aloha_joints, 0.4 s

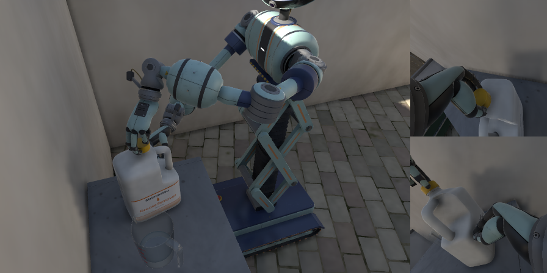R joints 49 -2 -58 72 30 -26 87, 615 250 113, -1 94 -34, 100 2 1, 0, tips 14 41 124, 21 51 125, 4 49 125, -12 51 122. L joints 104 40 -89 75 60 -99 82, 675 342 286, 0 0 -100, -61 -79 0, 41, tips 14 -18 124, 24 -73 125, 6 -73 125, -10 -42 57. Torso joints 457. Camera 693 1029 902, -22 -71 -67, -95 31 -1
[1.814, 0.698, -1.549, 1.317, 1.045, -1.722, 1.432, 0.43, 0.014, -0.018, 0.124, 0.024, -0.073, 0.125, 0.006, -0.073, 0.125, -0.010, -0.042, 0.057, 0.857, -0.035, -1.021, 1.252, 0.520, -0.457, 1.521, 0.00, 0.014, 0.041, 0.124, 0.021, 0.051, 0.125, 0.004, 0.049, 0.125, -0.012, 0.051, 0.122, 0.457]

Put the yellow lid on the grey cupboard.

[1.811, 0.460, -1.584, 0.935, 1.050, -2.012, 1.861, 0.27, 0.016, -0.033, 0.122, 0.023, -0.068, 0.124, 0.006, -0.067, 0.123, -0.010, -0.043, 0.056, 0.857, -0.039, -1.022, 1.250, 0.519, -0.456, 1.520, 0.00, 0.015, 0.044, 0.123, 0.021, 0.049, 0.125, 0.004, 0.049, 0.124, -0.012, 0.052, 0.122, 0.457]
